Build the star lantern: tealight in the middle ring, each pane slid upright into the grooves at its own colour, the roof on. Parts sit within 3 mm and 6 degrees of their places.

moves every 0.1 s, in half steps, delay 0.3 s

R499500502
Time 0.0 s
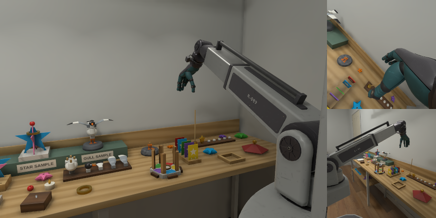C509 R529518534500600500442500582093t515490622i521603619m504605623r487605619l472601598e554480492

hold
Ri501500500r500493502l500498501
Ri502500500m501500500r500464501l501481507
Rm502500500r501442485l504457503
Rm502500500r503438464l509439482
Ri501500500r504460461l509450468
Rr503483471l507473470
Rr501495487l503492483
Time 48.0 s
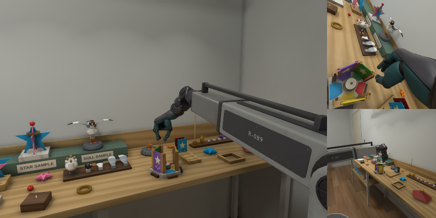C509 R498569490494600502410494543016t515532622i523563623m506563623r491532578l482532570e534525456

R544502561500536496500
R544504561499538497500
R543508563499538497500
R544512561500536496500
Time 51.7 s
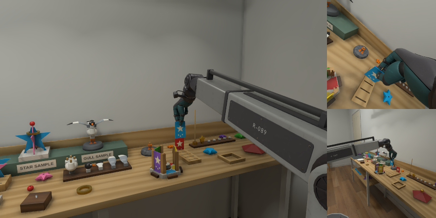C509 R518556506500600500459500591000t515540622i524554621m506553623r492529569l483530559e540513461

R469498395
R471506402498498499500m500493496r500500497
R473512411498496499500
R480518433
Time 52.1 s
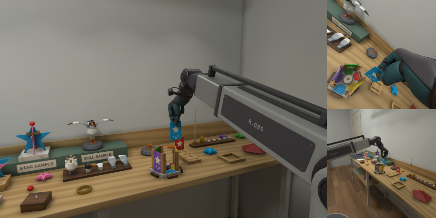C509 R511552483500600500458500591000t515540622i524554621m506553623r492529566l483531557e535509439

R488518461
R495512485
hold
hold
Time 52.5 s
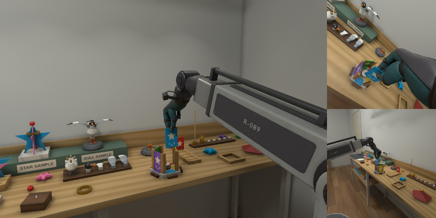C509 R506555465500600500456500590000t515540622i524554621m507553623r492529565l483531556e532512421

R499500502
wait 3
R499506502502498501500
R498512504501498503500
R498514504501498503500
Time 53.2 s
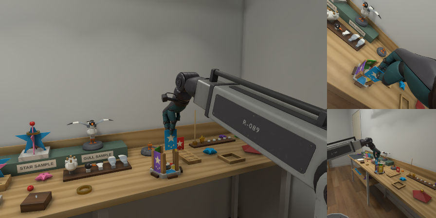C509 R506556464500600500456500590000t515540622i524554621m507553623r492529564l483531556e532513419

R497514501503498503500
R499512502
R499510502
R499510502
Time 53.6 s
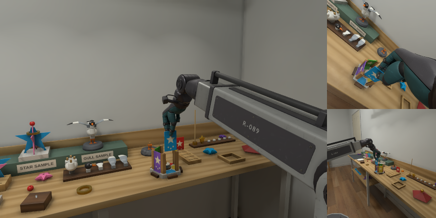C509 R505558464499600501455499589000t515540622i524554621m507553623r492529564l483531556e532515419

R500512500
hold
hold
hold
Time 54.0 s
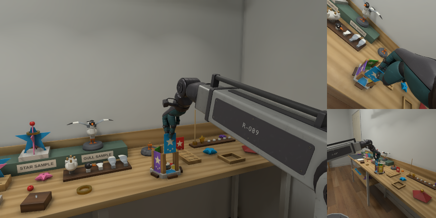C509 R505560464498600502454497589000t515540622i524554621m507553623r492529564l483531556e533518418

R501520503
R501542503
R499556502
R499562502
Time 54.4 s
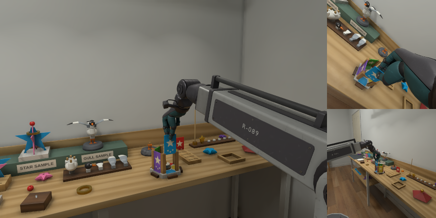C509 R505561464498600502454497589000t515540622i524554621m507553623r492529564l483531556e533518418

R499558502
R500552500t501510496i499495498m499494497
R500536500t500503499i500498500m499498499r500500499
R500522500t500499500i500501500m500501500r500500499
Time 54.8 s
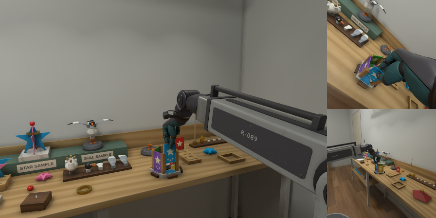C509 R505572464498600502454498589000t515540622i524554621m507553623r492529564l483531556e533527418

Rr499500500
Rt500499500i500501500m500501500r499500500
R501500503i500501500m500501500r500500499
Rt500497500i500503501m500503500r500500499
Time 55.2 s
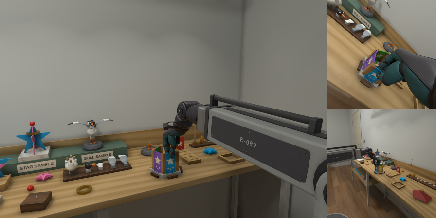C509 R505581464498600502454497589001t515539622i524555621m507554623r492529565l483531556e533534418

Rt500493500i500507501m500508500r500500503l500499504
R499500502t500494500r500501507l500500505
Rr500501505l500501509
R499494502t500499500m499502500r500501503l500501506
R499476502r500501503l500500506
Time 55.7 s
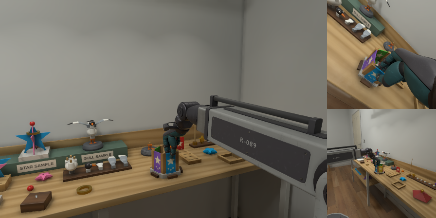C509 R505581464498600502454497589011t515534622i524560622m507560623r492528567l483531558e533534418

R500462504r500501503l500500505
R504462512r500501503
R508466529r499501503l500501503
R512474557498502499500r499501503l500501502
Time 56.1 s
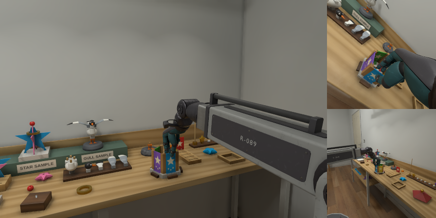C509 R505577464498600502454497589016t515532622i524563623m506563623r492530573l482531565e533532418

R515480580l500501502
R519484592501502498500r500500501l500501502
R523490598501502498500
R522494600500504500500
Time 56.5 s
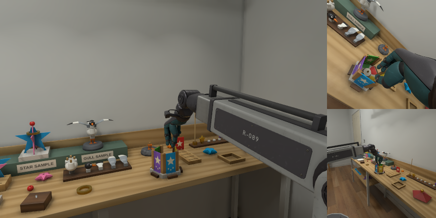C509 R507570473498600501455498589016t515532622i524563623m506563623r491531577l482532569e534526424

R522498600500504500500
R522502600
R521504597501502498500
R523508598501504498500
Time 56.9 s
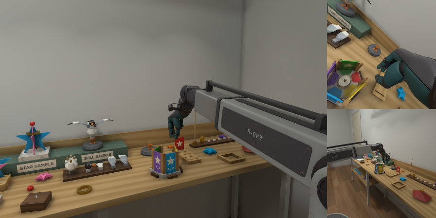C509 R513568497499600500457499590016t515532622i524563623m506563623r491531578l482532570e536523450

R521512593
R520516588500502500500
R516520573500502500500
R510522549
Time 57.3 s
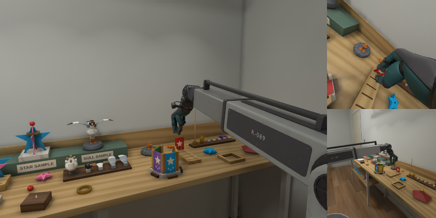C509 R517569516500600500459500591016t515532622i524563623m506563623r491531578l482532570e538523465

R506520528
hold
hold
hold
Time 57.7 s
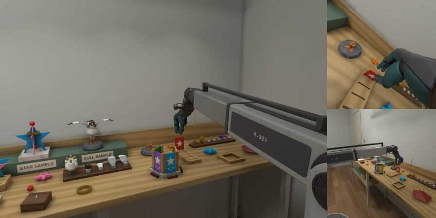C509 R520574530500600499459500591016t515532622i524563623m506563623r491531578l482532570e540526481

hold
R497520501
R497540503t500502500i500497500m500498500
R497542503t500505500i500494499m500495500
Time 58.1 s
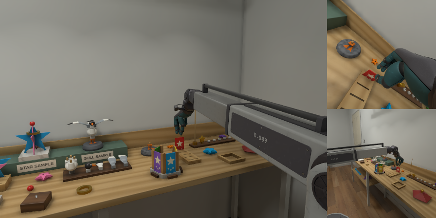C509 R520574530500600500459500591016t515532622i524563623m506563623r491531578l482532570e540527482

R499536502m500495500
R500520500t500505500i500495499m500495500
Rt500504500i500495499m500495500
R500500500t500504500i500495499m500495500
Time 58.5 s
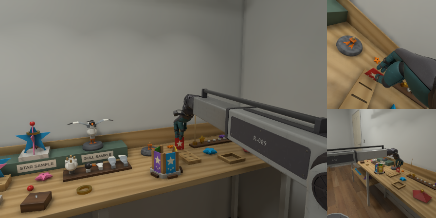C509 R520582531500600500459500591010t515535622i524559622m506560623r491531578l482532570e540533482

Rt500504500m500495500
Rt500503499i499499500m500499499
Rt501509496i499497499m500497498r500499497l501500499
Rt501514493i498494498m499494496r500499496l501499496
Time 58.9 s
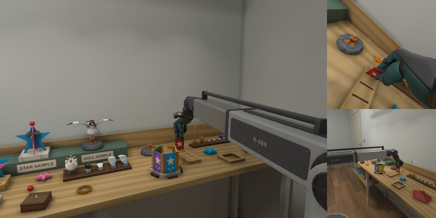C509 R520584531500600500459500591001t515538622i524554621m506554623r491531578l482532570e540535482

Rt501514493i498493497m499493496r500499496l502499496
R500496500t501514494i498492497m499492496r500499496l502499496
R499480502m500493497r500499496l502500496
R499460502r500499496l501499496
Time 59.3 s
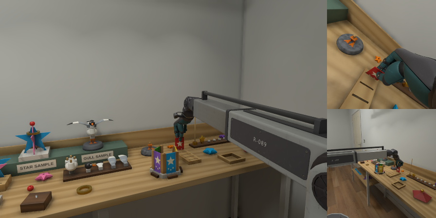C509 R520584531500600500459500591000t515540621i524554621m506554622r491531575l482531567e540535482

R499436497501502498500r500499496l501499496
R497422490499504497500r500499496l500499496
R490416477500508500500
R484422459500516500500r500499496
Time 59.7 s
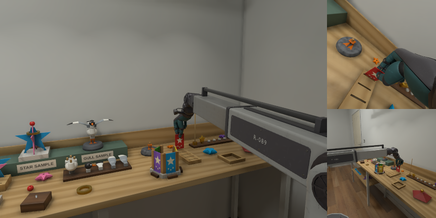C509 R520577531500600500460500592000t515540621i524553621m506554623r492529572l484531562e540531482

R477434439500524500500r500499496l500501498
R472448426500528500500
R469462418498532499500r500500496
R467476415498534499500
